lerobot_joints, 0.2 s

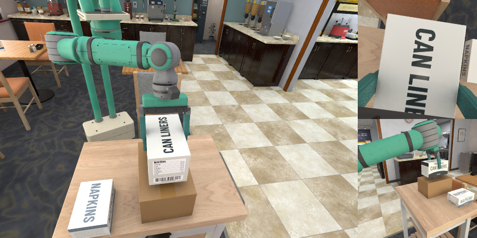R joints 40 104 -88 77 -89 89 -119, 796 -66 1126, 22 -10 -97, -41 -91 0, 119. Camera 1160 -296 1546, -64 49 -59, 56 82 7
{"j1.pos": 40.2, "j2.pos": 104.0, "j3.pos": -87.8, "j4.pos": 76.6, "j5.pos": -88.8, "j6.pos": 88.5, "j7.pos": -119.1, "grip.pos": 93}

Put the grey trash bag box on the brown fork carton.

{"j1.pos": 40.4, "j2.pos": 103.9, "j3.pos": -88.1, "j4.pos": 77.0, "j5.pos": -89.2, "j6.pos": 88.3, "j7.pos": -119.3, "grip.pos": 88}
